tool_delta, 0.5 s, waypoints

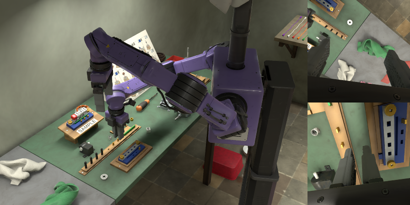R -165 1009 1262, 1 100 0, 82 -1 -58, 16. L -174 677 1039, 0 100 0, -15 0 -99, 94. Base. Camera 1916, -1 55 83, 100 1 0

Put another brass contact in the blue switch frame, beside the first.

R492463554501499499502 L500500500500500500500 B500500500
